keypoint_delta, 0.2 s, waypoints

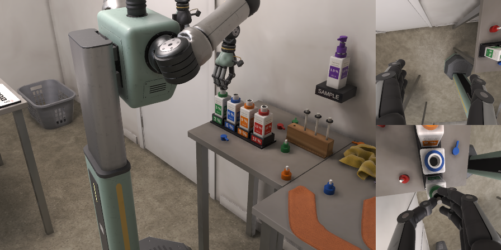R 134 685 1594, -12 99 -9, -77 -15 -63, 7, tips 0 -11 144, 23 8 145, 0 14 147, -23 8 145. L -36 563 1848, 0 100 0, 48 0 -88, 126, tips 0 76 145, 23 -74 147, 0 -74 147, -23 -74 147. Base. Camera 1720, -2 48 88, 100 3 0

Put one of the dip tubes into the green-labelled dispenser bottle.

R500503500496499496503501502i500500500m500499499r500501500 L500500500500500500500500500
